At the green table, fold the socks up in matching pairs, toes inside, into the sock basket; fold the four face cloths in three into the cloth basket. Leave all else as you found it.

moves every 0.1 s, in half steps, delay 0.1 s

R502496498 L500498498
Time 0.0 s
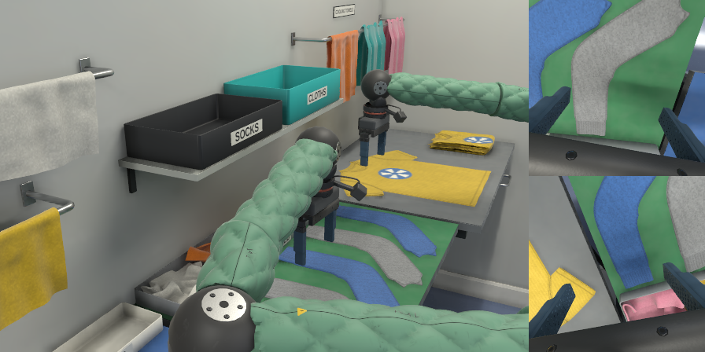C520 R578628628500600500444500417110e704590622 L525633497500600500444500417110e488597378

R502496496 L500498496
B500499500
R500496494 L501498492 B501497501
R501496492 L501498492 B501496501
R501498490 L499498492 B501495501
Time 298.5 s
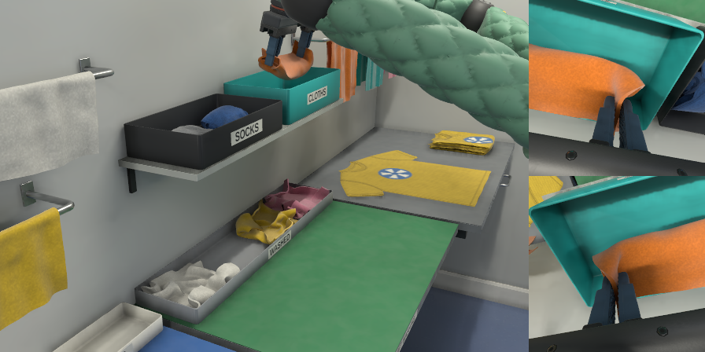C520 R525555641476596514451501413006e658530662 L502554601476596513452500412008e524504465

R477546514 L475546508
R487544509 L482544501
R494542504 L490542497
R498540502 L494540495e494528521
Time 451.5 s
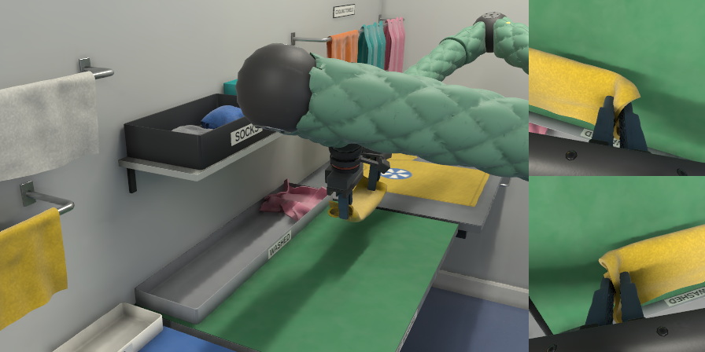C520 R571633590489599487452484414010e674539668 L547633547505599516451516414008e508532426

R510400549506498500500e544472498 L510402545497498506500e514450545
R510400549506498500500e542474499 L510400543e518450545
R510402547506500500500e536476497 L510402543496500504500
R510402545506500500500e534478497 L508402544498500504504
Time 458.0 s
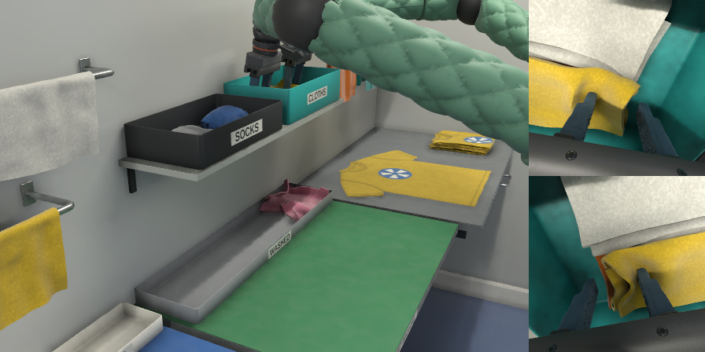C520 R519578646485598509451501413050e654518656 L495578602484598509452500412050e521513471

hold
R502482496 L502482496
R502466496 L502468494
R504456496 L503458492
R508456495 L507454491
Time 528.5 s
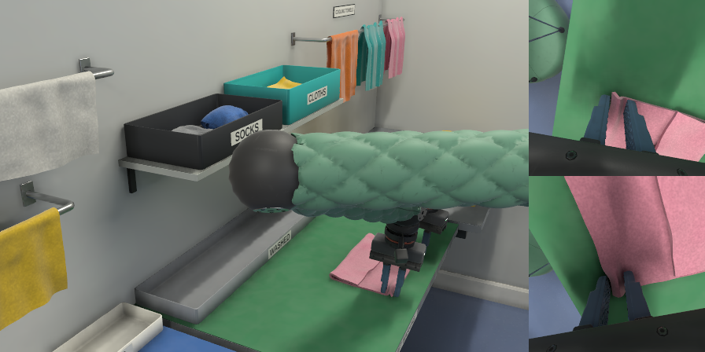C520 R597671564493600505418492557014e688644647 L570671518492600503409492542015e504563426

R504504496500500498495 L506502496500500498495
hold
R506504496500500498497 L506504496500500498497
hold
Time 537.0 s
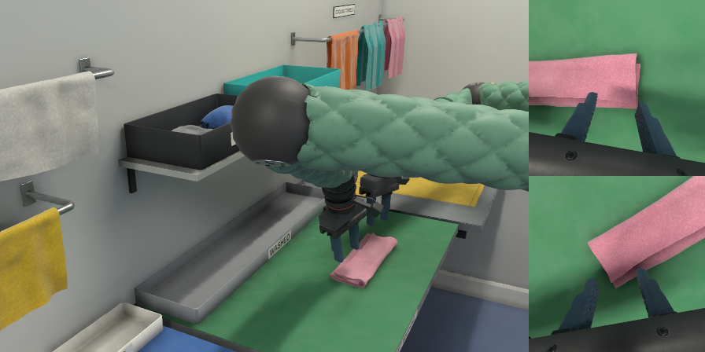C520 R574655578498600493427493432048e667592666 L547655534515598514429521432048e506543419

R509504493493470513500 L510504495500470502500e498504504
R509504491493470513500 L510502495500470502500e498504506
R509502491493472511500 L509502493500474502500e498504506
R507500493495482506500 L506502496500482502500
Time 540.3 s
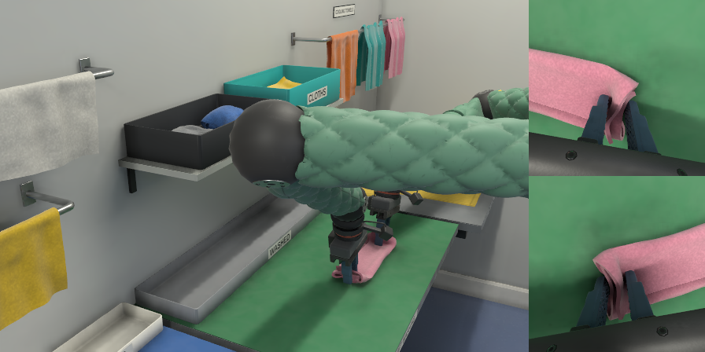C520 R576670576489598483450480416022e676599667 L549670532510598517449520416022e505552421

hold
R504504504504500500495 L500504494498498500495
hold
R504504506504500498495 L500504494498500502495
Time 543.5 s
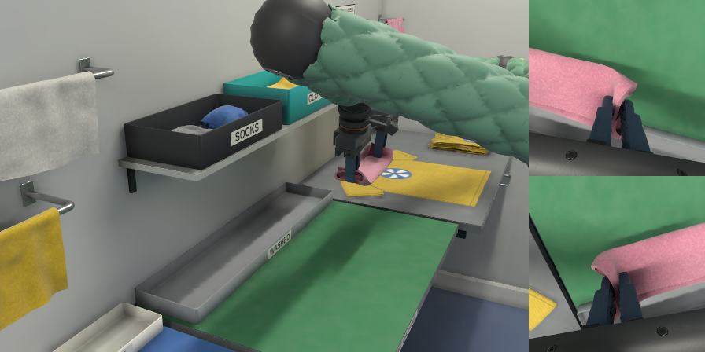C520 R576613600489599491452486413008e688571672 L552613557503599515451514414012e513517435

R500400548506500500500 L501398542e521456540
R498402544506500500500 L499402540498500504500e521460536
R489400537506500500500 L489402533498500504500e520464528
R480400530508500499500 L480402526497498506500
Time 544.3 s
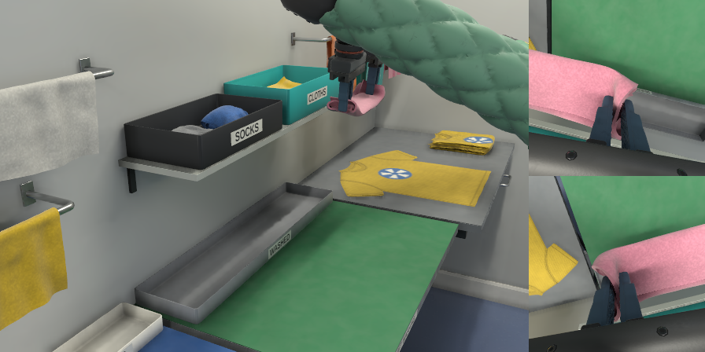C520 R571574616489599498452493412008e684556671 L547574573497599511452508413012e522499444

R470406523508500499500e455456488 L470404521497500506504e520474528
R466414523e463434485 L466412521496500504500
R460434525506500498500e463442485 L458434522496500502500
R452452526504500496500e457452483 L450454524496500500500
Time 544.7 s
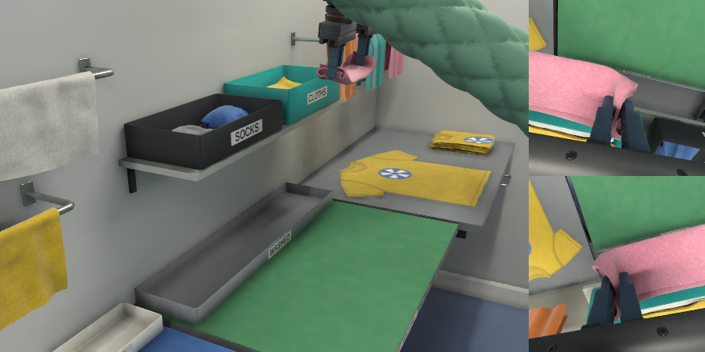C520 R564555621489599501452495412008e676546669 L540556578494599509451505413011e527492447

R446474528e459458483 L446472526496500498500
R446482528502500496500e455470484 L444482527494500498500
R452492526502500496500e453486486 L450492522
R456500524502500494500e457484485 L455498520496500498500
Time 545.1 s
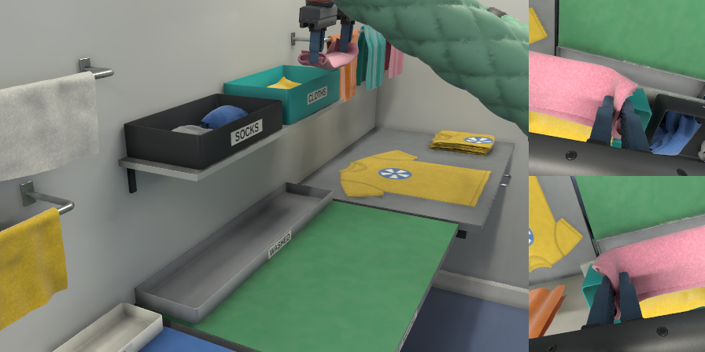C520 R553549627492600501452497412008e669536666 L529549584495600506451502413011e527493453

R460504521e459476483 L457502518496500498500
R460506521502502496500e457482483 L457504518496500498500
R462508521502502496500 L459510517498500498500
R463514519502500496500 L463514515498500498500
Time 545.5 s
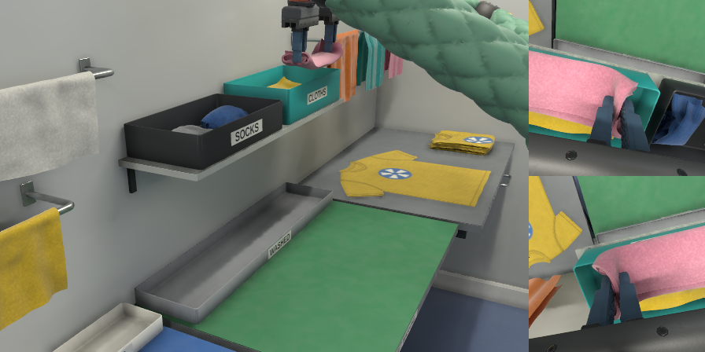C520 R543550632496600501452499412008e663531663 L520550589497600503452501413011e527496460

R471522516502500496500 L469522513496500498500
R479530512502500496500 L477526508496500498500
R487532507 L484532505498500498500
R488534505500500498500 L488532501
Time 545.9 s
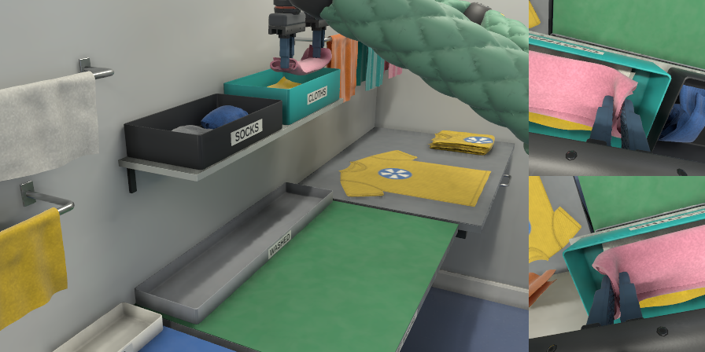C520 R537555636499600501452500412008e657533662 L513555593499600501452500412011e525501465

R494522502 L494520498
L498506496500500500500e500514520
hold
hold
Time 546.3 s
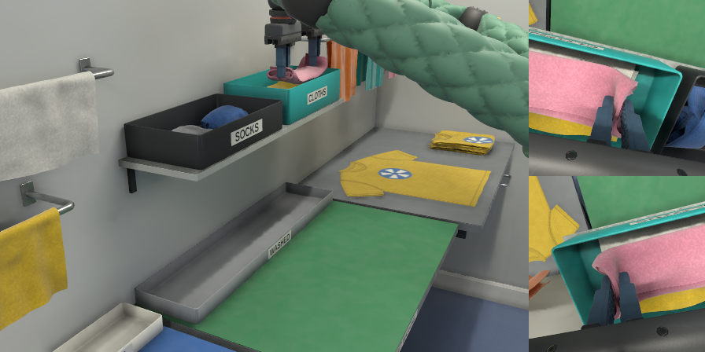C520 R535560637500600500452500412008e656535662 L511560594500600501452500412011e524503466

L500496494
hold
R502506498 L500506494
R502528498e492514501 L500528494
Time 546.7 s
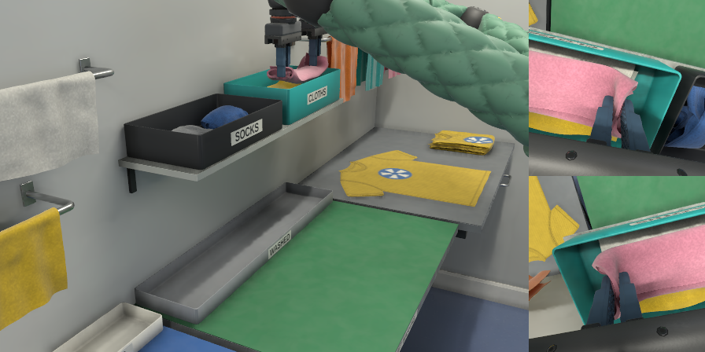C520 R535560637499600500452500412008e656535662 L511560594500600501452500412011e525503466

R504548498e492522503 L500548494
R504554498e490526503 L502554496
R504550500 L502548496
R504536500 L502534494
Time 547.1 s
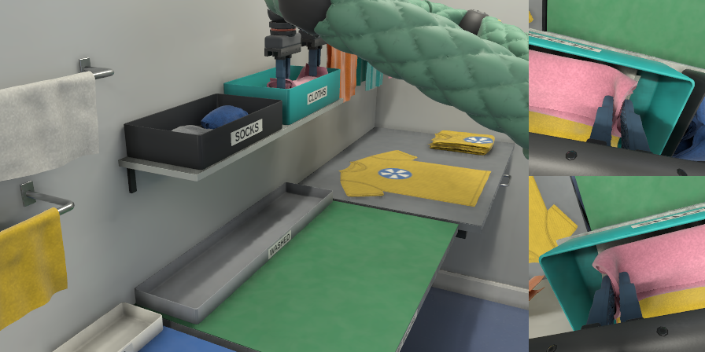C520 R535568637500600500452500412008e657538663 L511568594500600501452500412011e523506466

R504526498 L502524494
R504520496 L502518494
R502516498 L502516494
R502516500 L500516494
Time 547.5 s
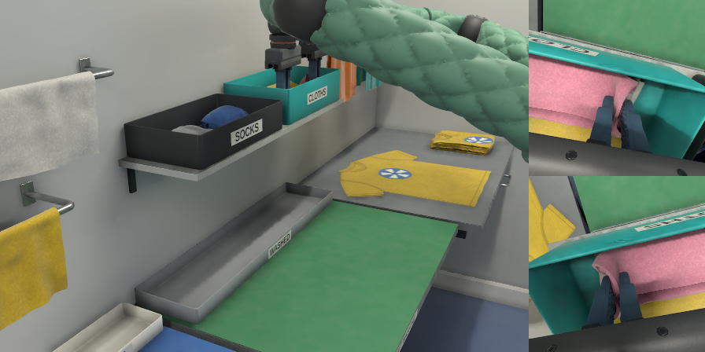C520 R535575637499600500452500412008e658541664 L511575594500600501452500412011e521510466

R502514500 L500514494e497516518
R502508500
hold
hold
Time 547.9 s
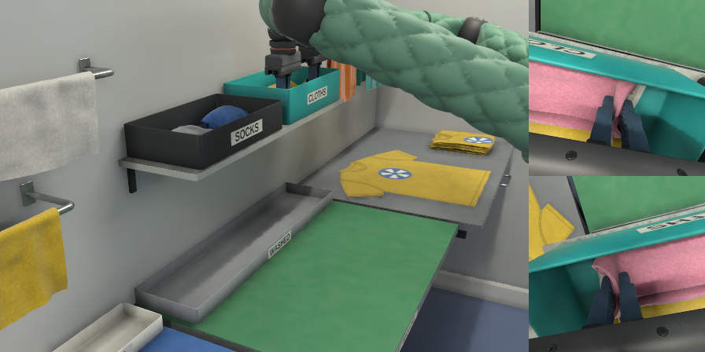C520 R535578637499600500452500412008e658543664 L511578594500600501452500412011e521510466

hold
R502498498502500500540 L500498496500500500539
R502498498502500500540
R502498498502500500540
R502498498502500498540
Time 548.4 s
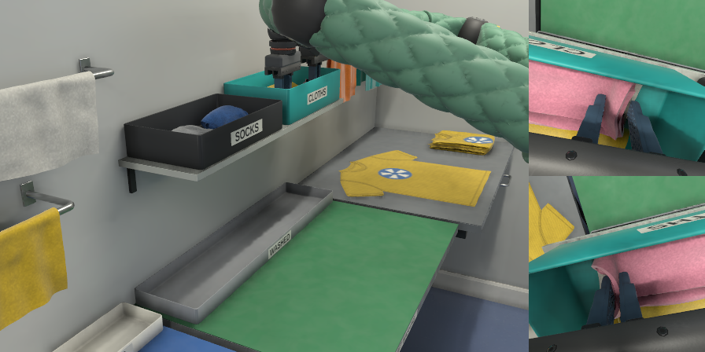C520 R535578637499600500452500413008e658543665 L511578594500600501452501412040e521510466

R502496496500500500521
R502496496500500500500
hold
hold
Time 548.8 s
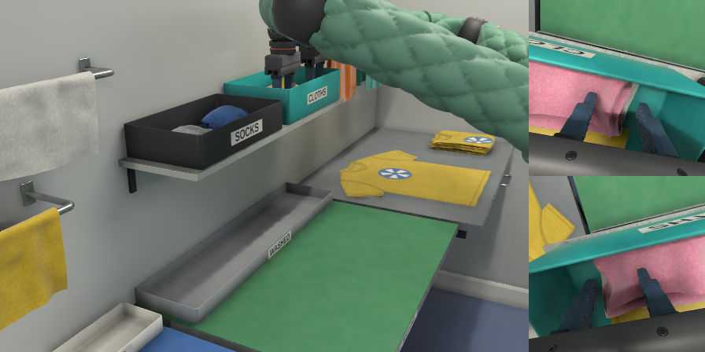C520 R535578637500600500451500413050e658543665 L511578594500600501452500412050e521510466

hold
hold
R502482496 L502482496
R502468498 L502468494
R502458496 L502458494
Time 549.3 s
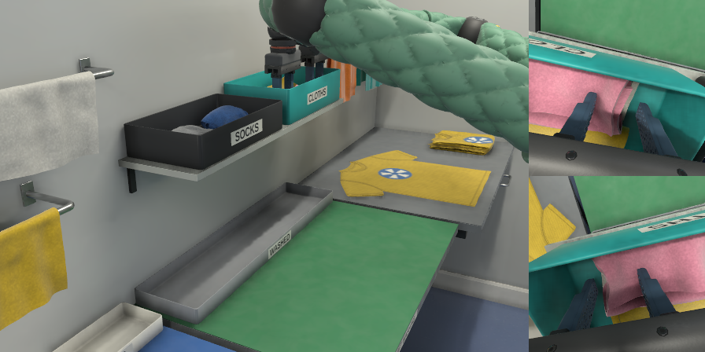C520 R535576637500600500452500413050e658542664 L511576594500600501452500412050e521510466

R504452496502500502500e489484493 L502452494500500502500
R506442496502500504500e491478493 L503440494502500504500e513484513
R507430493502500506500 L507430493502500506500e515476509
R509420491505500508500 L511422491505500508500e515474507
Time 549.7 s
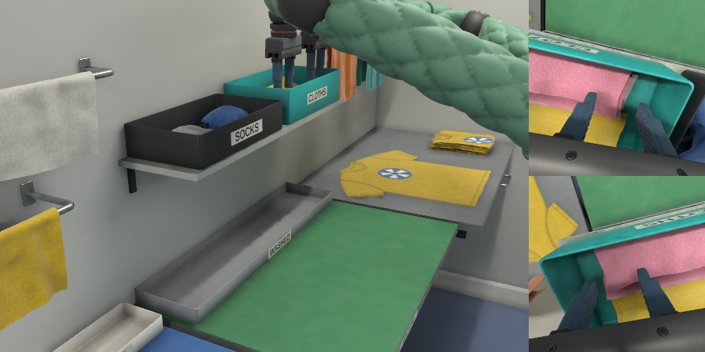C520 R536566637498600501451500413050e658538664 L512566593498600501452500412050e523506465

R509424491505500508500 L511424491505500508500e515476507
R507450493 L505450494
R502478496
L498500498500500500500
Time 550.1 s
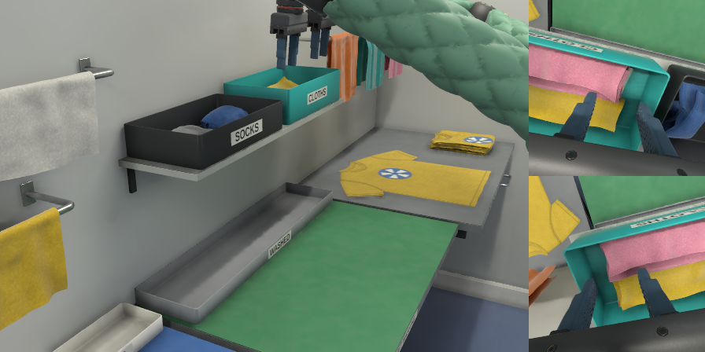C520 R538554636494600504451500413050e660532663 L513554592494600504452500412050e526498462

R498500498
R507498493502500502540 L507496491500500502540
R538496477502498504540 L536494471502500502540
R571494462500498506540 L562494449506500503540e495492460
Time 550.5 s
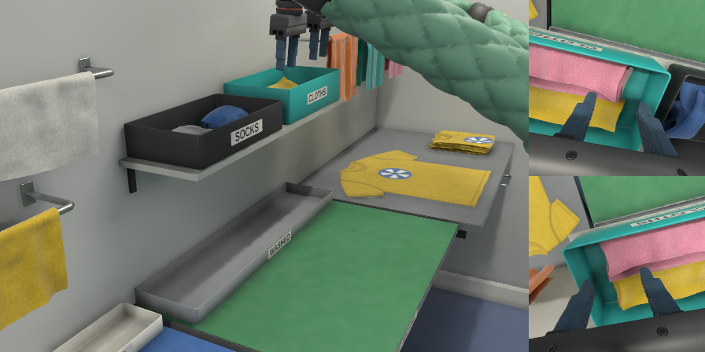C520 R538554636493600504452500412067e660532663 L514554592493600504452500412054e526498462

R589494455500500506532 L575496436506500503540e496488448
R590498452500500506500 L577498435506500503524e496490452
R583504455498500506500 L571502438506500503500e494496456
R577512460498500506500 L565510440504500502500e495500458
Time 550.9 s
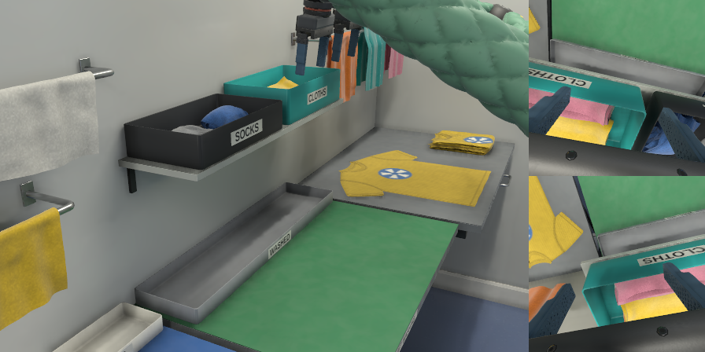C520 R556554627488599505452499412110e674534667 L529554579490599508452503412110e526493449

R567522462498500504500 L555522441504500500500e493506460
R563532463 L549532440e491510461
R557538463496500500500 L543538438e489514463
R555540465 L541540438502502498500e487518463
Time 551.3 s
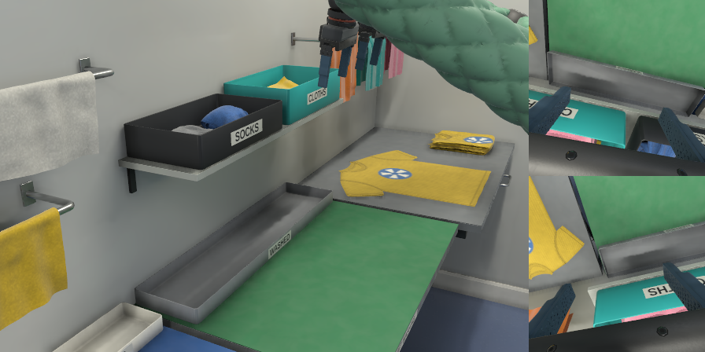C520 R570560619485599504452496412110e686538669 L541560567489599511452504413110e526492437

R553542466 L541542438
R553544464498498500500 L539542439502500498500
R553548464496498500500 L537546439502500498500
R550550468 L535550439502500498500e487524467
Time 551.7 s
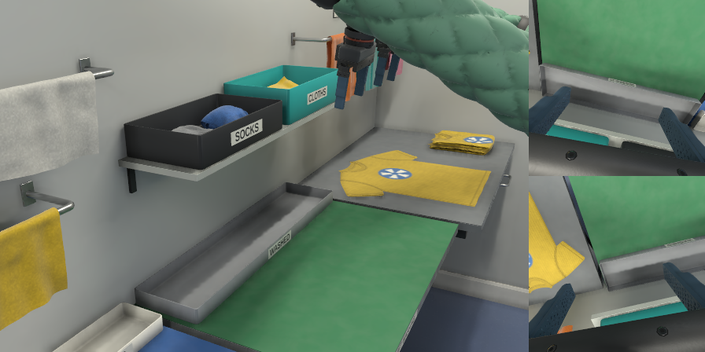C520 R581569613484599502453495412110e696543671 L549569555490599513451506413110e524495427

R544560468496500500500 L529562439502500498500e487528467
R540572469 L523574442502500498500e484534471
R534580471498500502500 L520580444502500498500e478544472
R532582471498500502500 L518582444502500498500e478546472
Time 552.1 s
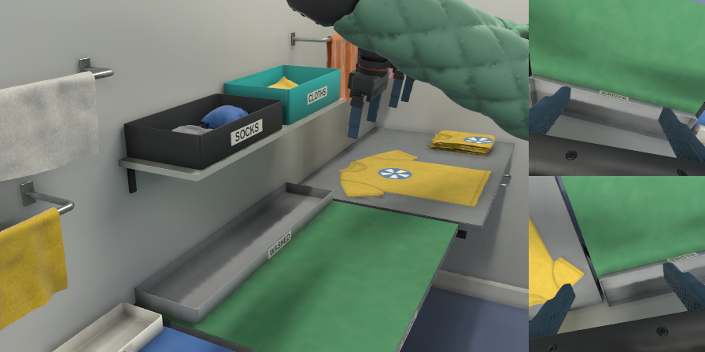C520 R590584606484599500453493412110e703549671 L554583543491599514451508413110e522499419

R532586471496500500500 L515584443504502498500e480548472
R530576473496500500500 L516578447e482544475
R519546482 L511548465
R509516491
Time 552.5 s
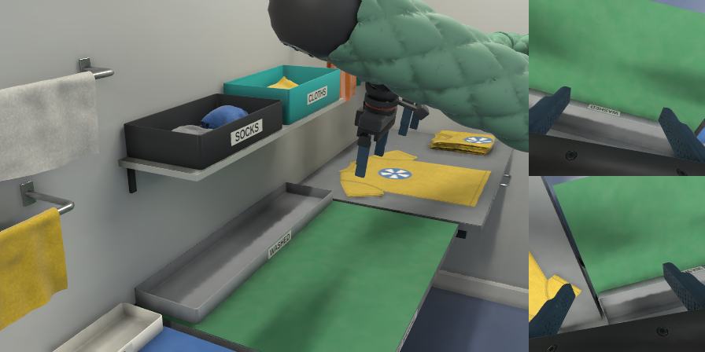C520 R596601601483599498453490412110e709556672 L558600532493598516451510414110e518507411

hold
hold
hold
hold
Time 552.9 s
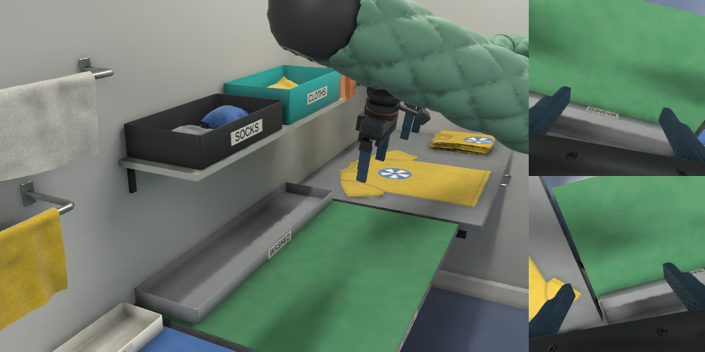C520 R596602601483599498453490412110e710557672 L558601532492598516451510414110e518509411

L500498496
hold
R500496498
hold
hold
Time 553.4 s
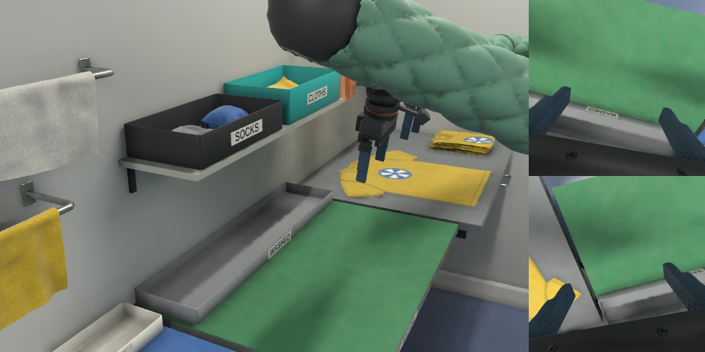C520 R596602601483599498453490412110e710557672 L557601532492598516451510414110e518509411

hold
R502496496
hold
hold
